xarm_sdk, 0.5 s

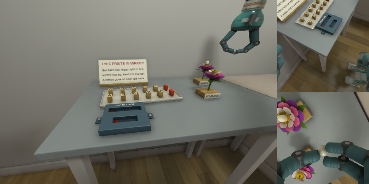R 515 -560 169, 1 1 -100, -67 -74 -1, 5, tips 0 -12 129, 12 12 131, -12 7 130. L 362 234 241, 28 -68 -67, -95 -32 -7, 126, tips 0 75 145, 12 -74 147, -12 -74 147. Base. Head -17 26. Camera 194 -27 209, 86 -26 -44, -29 -96 0
right.set_servo_cartesian([514.8, -560.0, 169.2, -179.2, 0.1, -41.9])
right.set_gripper_position(31)
right.move_thumb(0.0, -12.4, 129.1)
right.move_index(11.5, 11.5, 131.3)
right.move_middle(-11.5, 6.9, 129.8)
left.set_servo_cartesian([361.8, 234.4, 240.7, -174.4, -47.4, -75.7])
left.set_gripper_position(850)
left.move_thumb(0.0, 75.1, 145.4)
left.move_index(11.5, -74.1, 146.5)
left.move_middle(-11.5, -74.1, 146.5)
base.move(0.0, 0.0, 0.0)
head.move(-17.1, 26.0)

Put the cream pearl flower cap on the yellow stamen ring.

right.set_servo_cartesian([478.2, -483.2, 156.5, -179.6, 0.1, -41.2])
right.set_gripper_position(0)
right.move_thumb(0.0, -10.0, 127.9)
right.move_index(11.5, 9.0, 130.1)
right.move_middle(-11.5, 7.1, 129.8)
left.set_servo_cartesian([361.8, 234.3, 240.9, -174.4, -47.4, -75.7])
